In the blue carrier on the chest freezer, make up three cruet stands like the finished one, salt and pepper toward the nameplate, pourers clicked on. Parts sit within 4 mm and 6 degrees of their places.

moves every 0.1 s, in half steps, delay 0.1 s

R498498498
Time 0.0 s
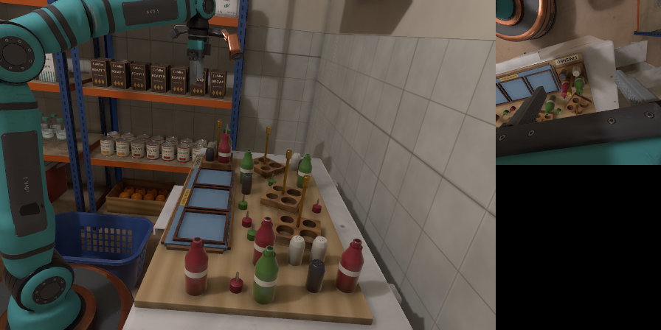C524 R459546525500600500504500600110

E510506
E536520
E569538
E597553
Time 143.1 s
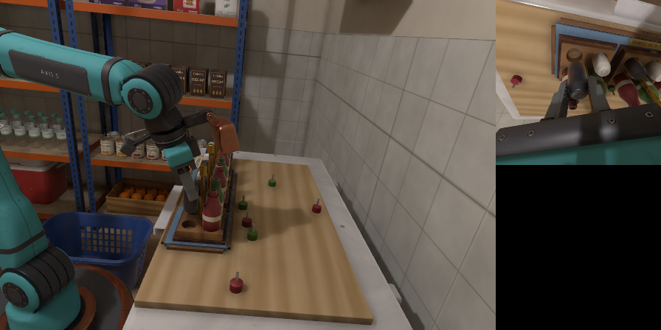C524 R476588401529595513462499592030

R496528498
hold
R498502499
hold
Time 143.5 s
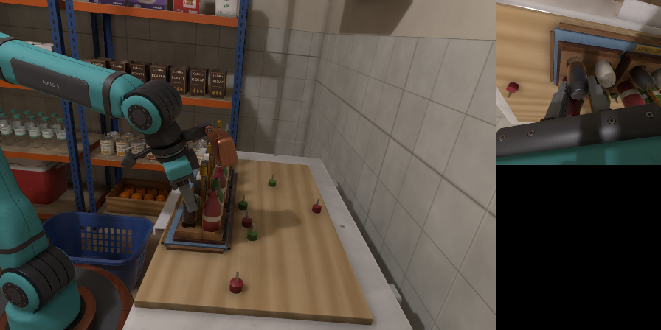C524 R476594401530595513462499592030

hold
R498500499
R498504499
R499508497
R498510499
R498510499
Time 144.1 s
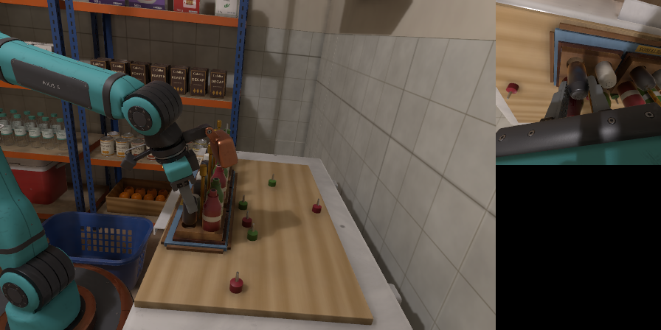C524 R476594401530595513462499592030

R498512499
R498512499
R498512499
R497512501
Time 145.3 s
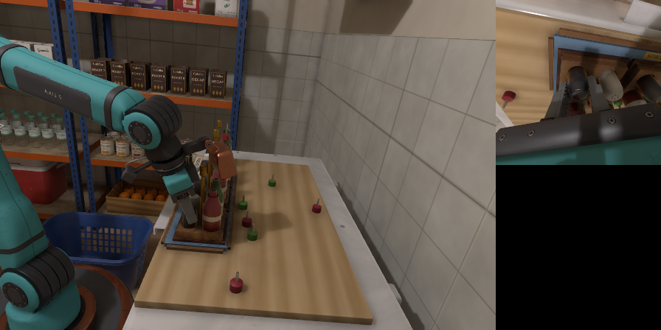C524 R476601401530595513462500592030

hold
R499500502
R499498502500500500511
hold
hold
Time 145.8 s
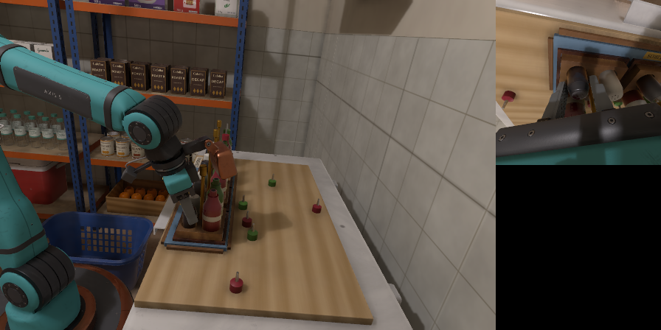C524 R476601401530595513462500592041

hold
R496494498
R498484499
R498468499
R498440499
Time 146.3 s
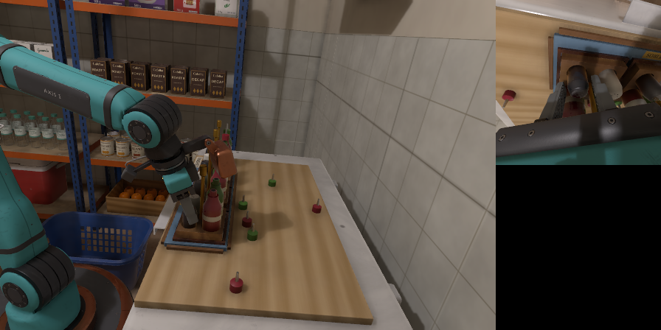C524 R476600401530595513462500592041

R498412499
R500390500
R504378502499500502500
R514376504498500504500
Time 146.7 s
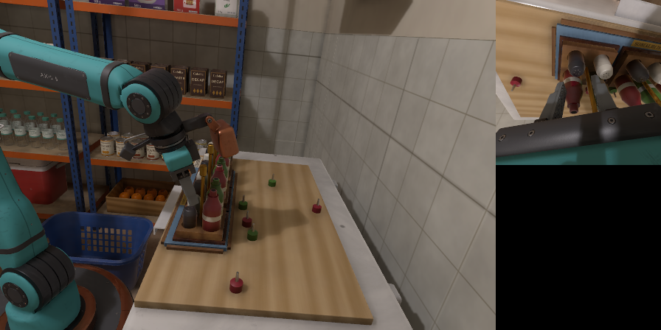C524 R476586401530595513462500592041

R529378503497498507500
R545398506495496511500
R560424506494496515500
R570462508493496517500
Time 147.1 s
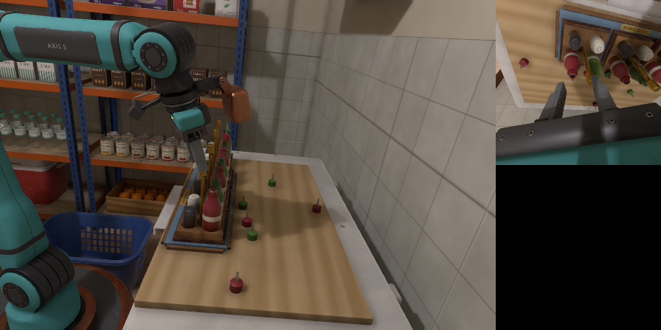C524 R481568401526596511461500592041

R573496508492496518487
R574532511492494518500
R572560510492494518500
R573584509493494516500
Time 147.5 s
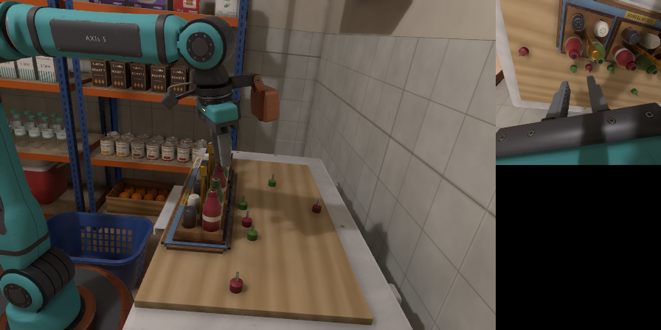C524 R492566402517598508459500591028

R572598507492494516500
R570604507492496516500
R567606508492496516500
R555604507492496512500
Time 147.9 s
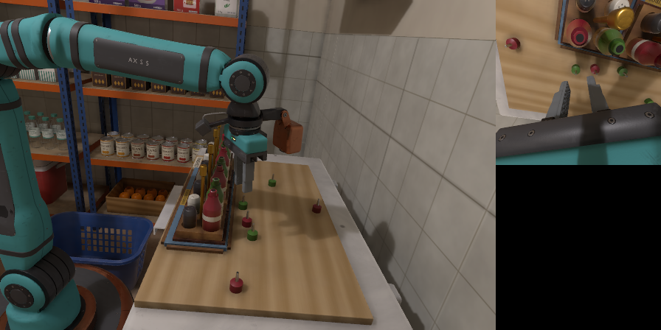C524 R504581404507600504456500590028

R542596505494496508500
R523576503497498505500
R510552503
R502530501
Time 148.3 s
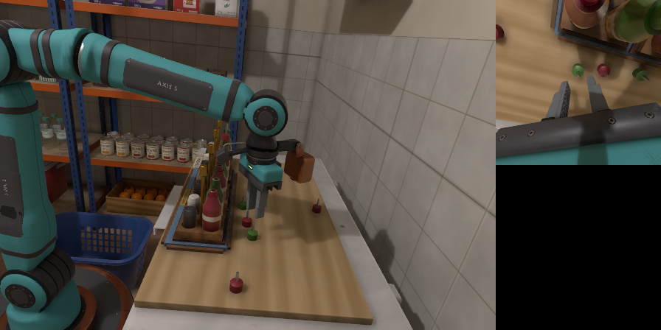C524 R512598405500600500454500589028

hold
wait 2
R497498501
hold
hold
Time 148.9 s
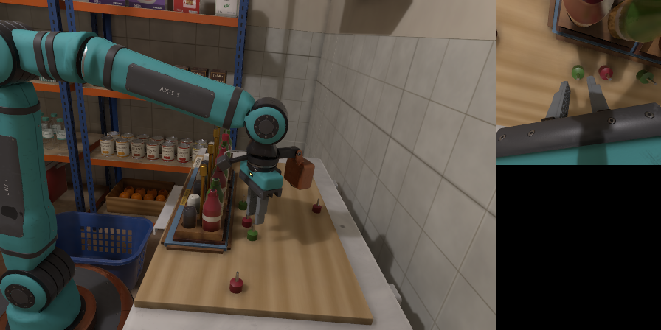C524 R512601405500600500454500589028

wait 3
R496508498
R496520498
R496532498
R498538499
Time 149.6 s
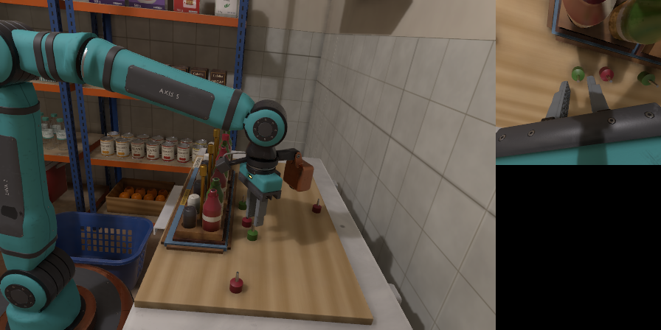C524 R512603404500600500454500589028

R497534501
R497526501
R497514501
hold
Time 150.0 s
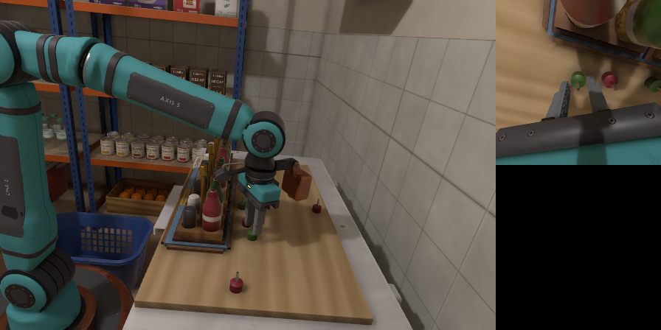C524 R512609404500600500454499589028

hold
R498498499498500499472
hold
hold
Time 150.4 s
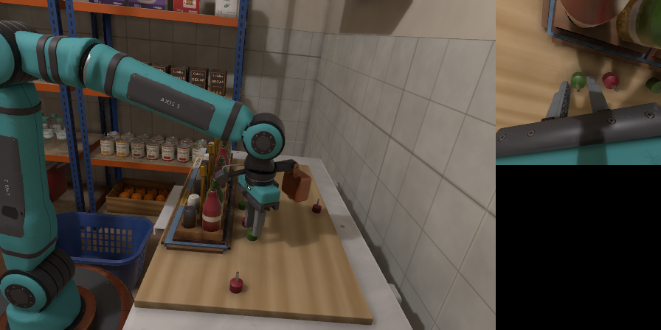C524 R512609404500600500454500589018

R499498502500500500500
hold
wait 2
R498484499
R497464501
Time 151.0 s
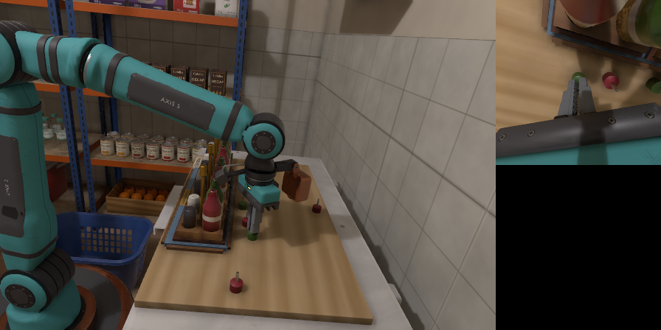C524 R512609404500600500454500589005

R496430500
R492402503
R475378509
R455368517
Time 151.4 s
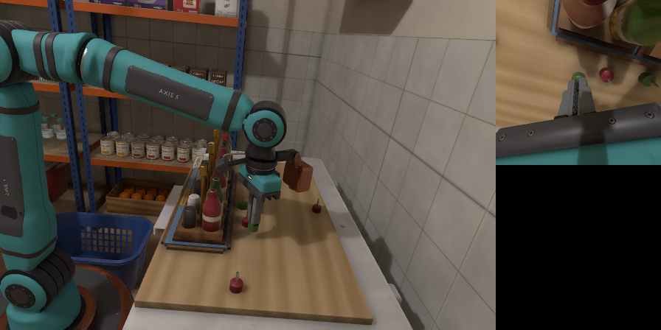C524 R512603404500600500454500589005

R427370528
R409380536
R398410540
R403442540
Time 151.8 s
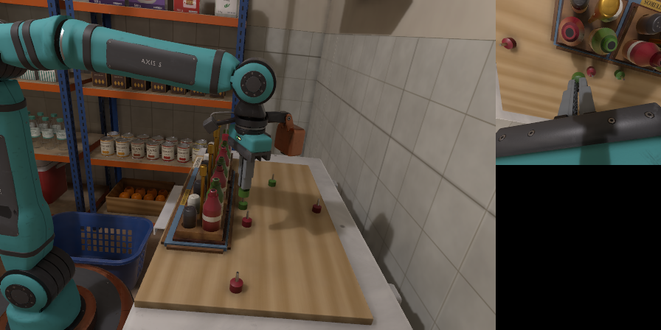C524 R502580408500600500454500589005

R424480530
R449502521
R472512510
hold
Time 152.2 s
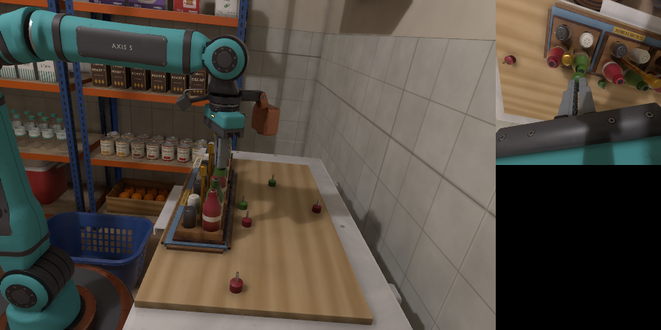C524 R490574413500600500454500589005

hold
hold
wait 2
R497502501
R497506501
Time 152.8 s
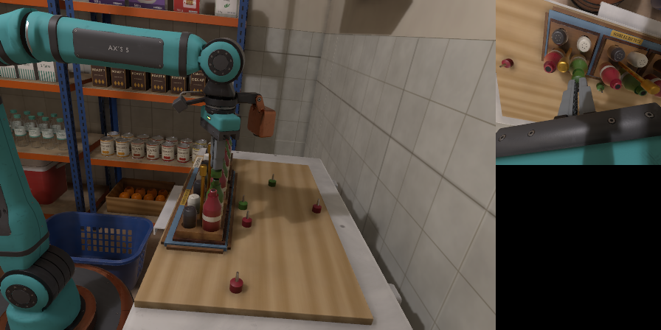C524 R488575414500600500454500589005

R497508501
R498510499
R498510499
R498510499
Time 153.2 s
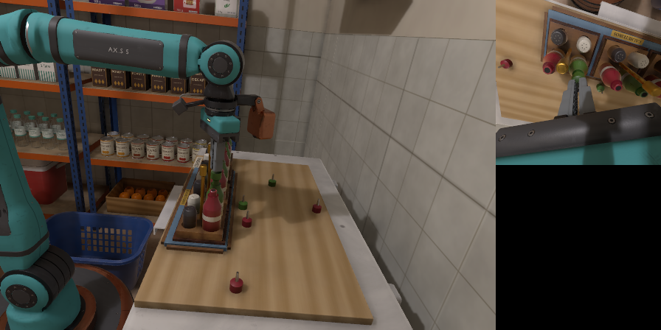C524 R488577414500600500454500589005

R497510501
R497510501
R497510501
R497510501
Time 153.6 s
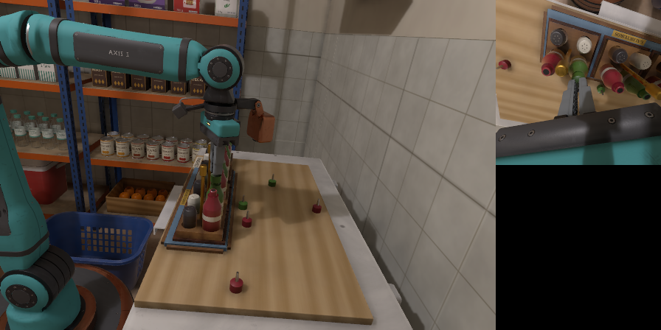C524 R488578414500600500454500589005

hold
hold
R498502499
hold
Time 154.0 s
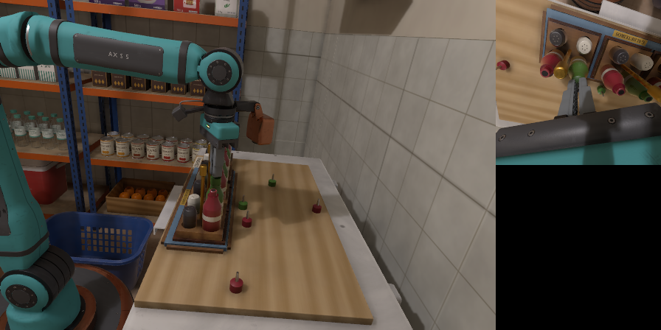C524 R487580414500600500454500589005

hold
R497506501
R497512501
R497516501
R498522499
R498526499
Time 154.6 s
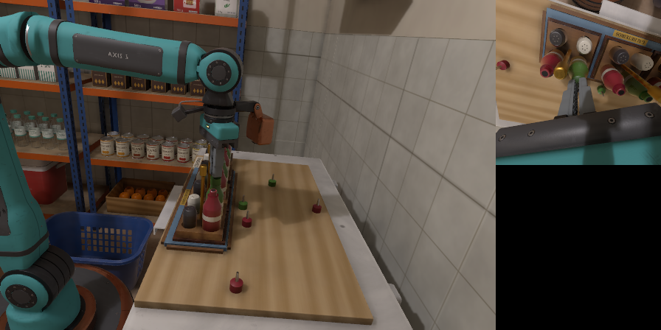C524 R487580414501600500454500589005

R498530499
hold
hold
R497514501
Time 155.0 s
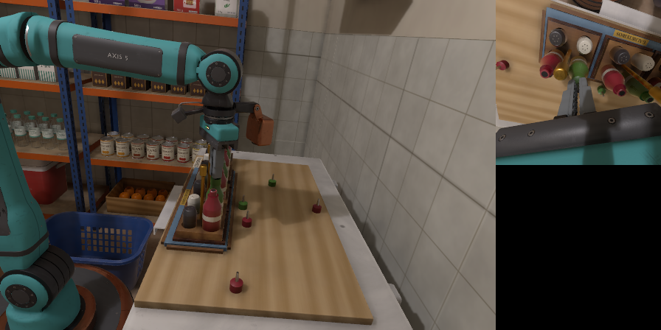C524 R487581414501600500454500589005

R497502501
R497496501
R497492501
hold
hold
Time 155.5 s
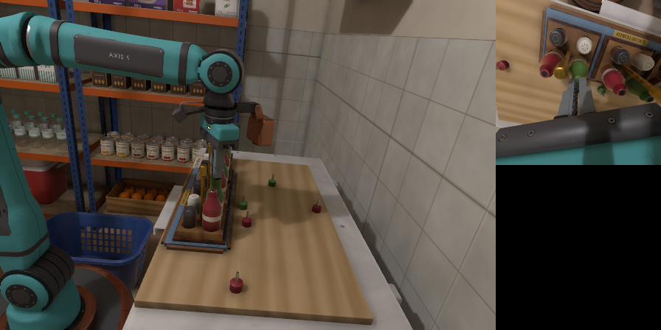C524 R488580414500600500454500589005

hold
hold
R498496499
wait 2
R498500499
R498504499500500500514
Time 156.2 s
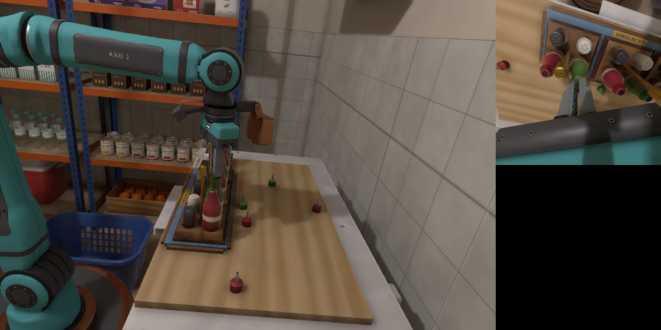C524 R487580414500600500454500589005

hold
R497502501
hold
R497496501
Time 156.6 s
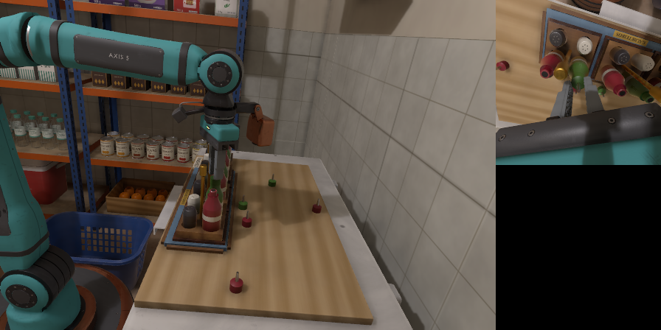C524 R487581414500600500454500589019

R497486501
R500474500
R506470501500506500500
R516472504500518500500
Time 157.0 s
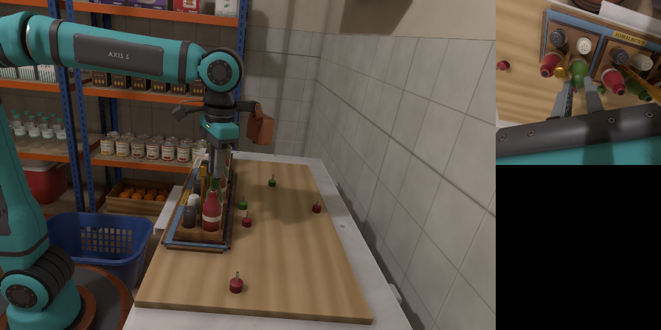C524 R487580414500600500454500589019

R537484507500540500500
R557496510500562500509
R575520512500580500500
R584542513500590500500
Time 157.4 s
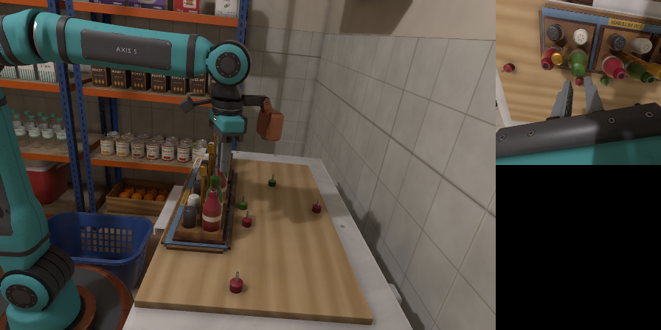C524 R492576415500600500471500596025

R577570514500584500500
R566588511500572498500
R543596509500550498500
R523594504500528498500
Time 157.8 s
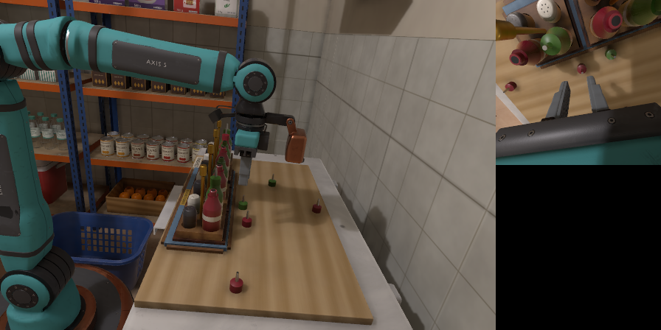C524 R506586417499600500518500598028

R509576502
R501556502
R498530501
hold
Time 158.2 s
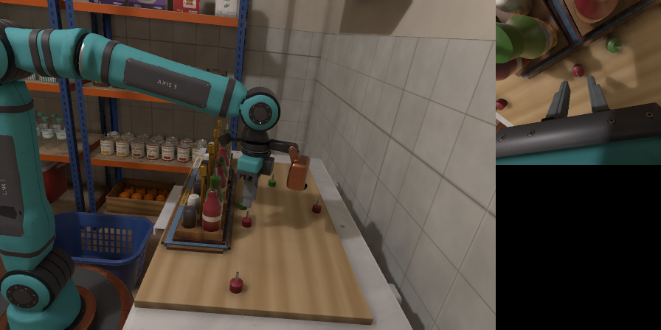C524 R509599418500600500530500595028

R498502501500500500500
hold
hold
hold
R497508499
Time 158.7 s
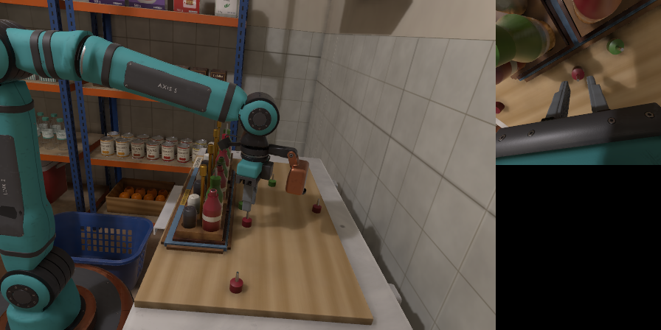C524 R509601418500600500530500595028

R499520498
R499532498
R500538500
R498534501
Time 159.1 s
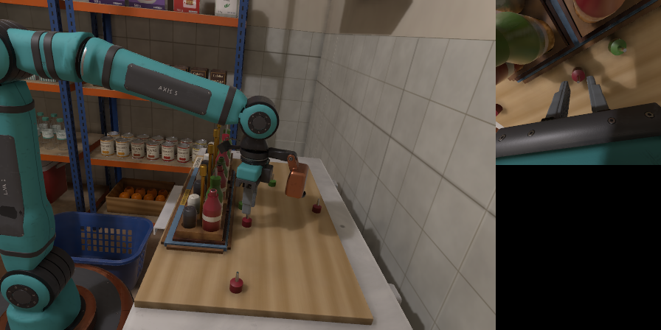C524 R509604418500600500530500596028

R498526501
hold
hold
hold
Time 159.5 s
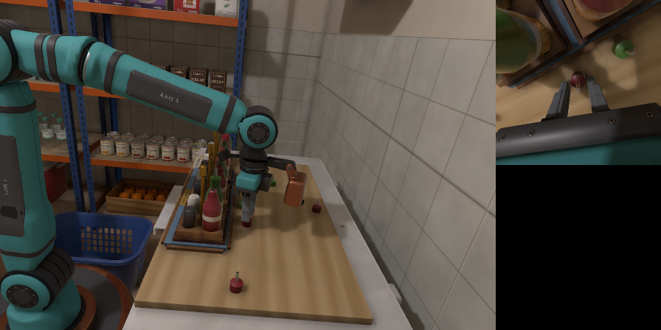C524 R509609418500600500530500596028

R498498501500500500471
hold
hold
hold
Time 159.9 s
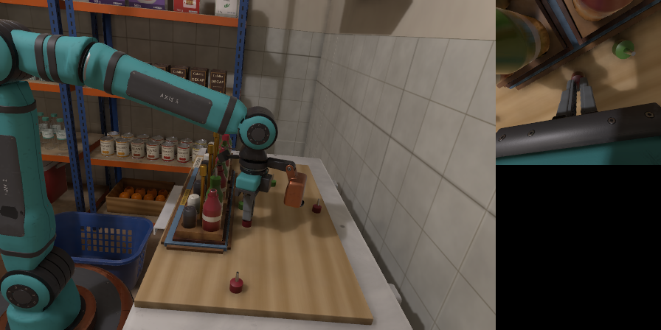C524 R509609418500600500530500596006

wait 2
R497484499
R497464499
R496430501
R493402504
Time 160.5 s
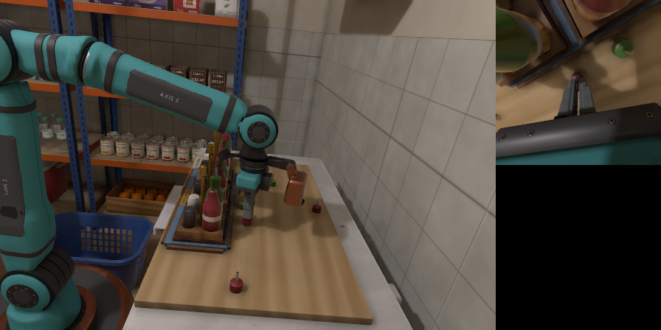C524 R509608418500600500530500596005

R479378515
R461368529
R438368549
R423380562
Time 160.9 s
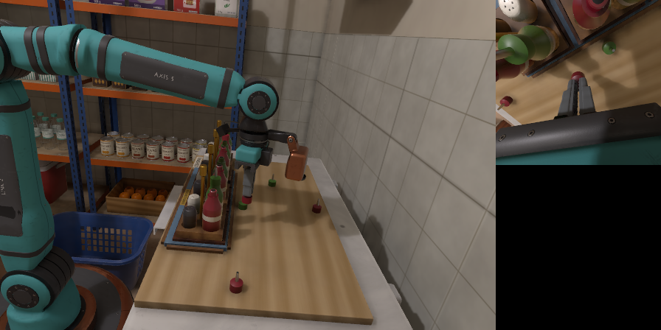C524 R506590420500600500530500596005

R414410566
R417444563
R434478550
R456502534
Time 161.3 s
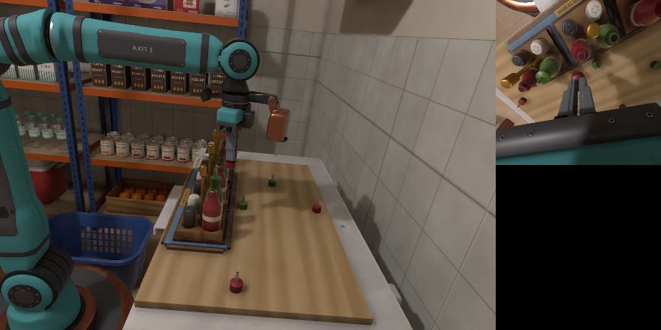C524 R494574430500600500530500596005

R476512518
hold
hold
hold
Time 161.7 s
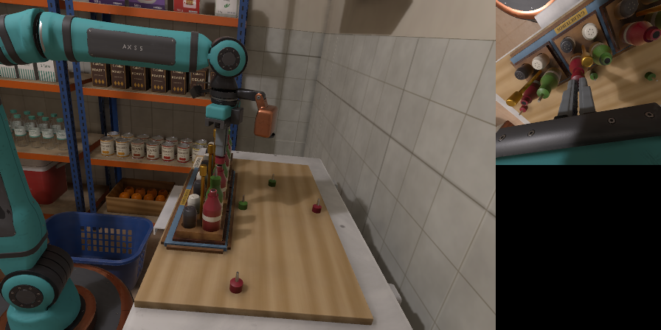C524 R489575434500600500530500596005

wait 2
R498502501
R498506501
R498508501
R498510501
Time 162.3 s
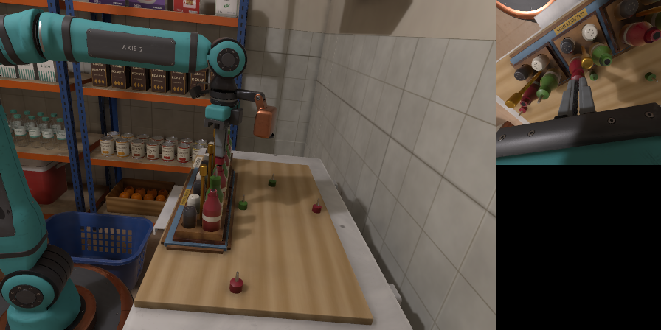C524 R488576434500600500530500596005

R498510501
R498510501
R497510499
R497510499
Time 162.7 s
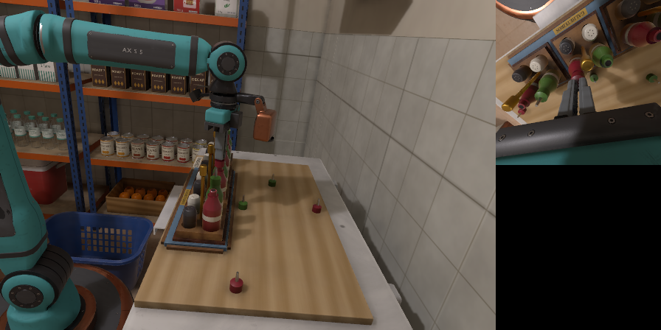C524 R488577434500600500530500596005

R497510499
R498510501
hold
hold
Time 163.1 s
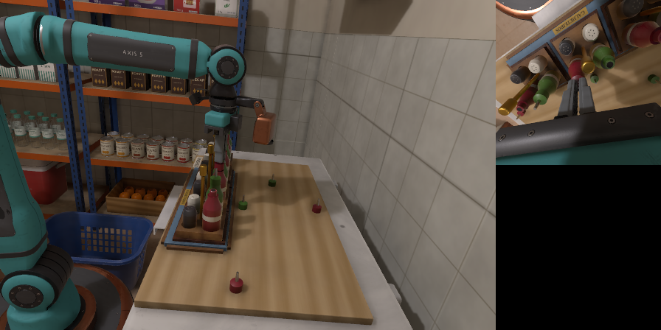C524 R488580434500600500530500596005

hold
R497506499
R497510499
R498516501
R500520500
R500526500
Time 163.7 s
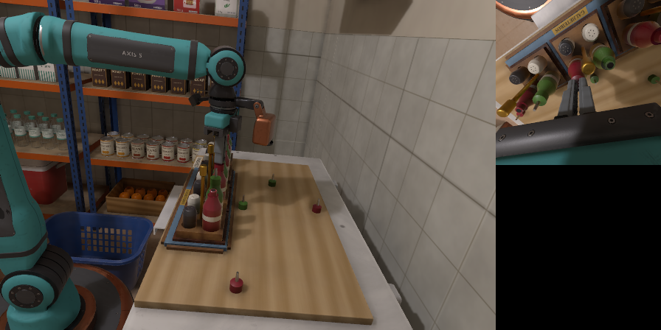C524 R488580434500600500530500596005

R500530500
R498530501
R498526501
R498512501
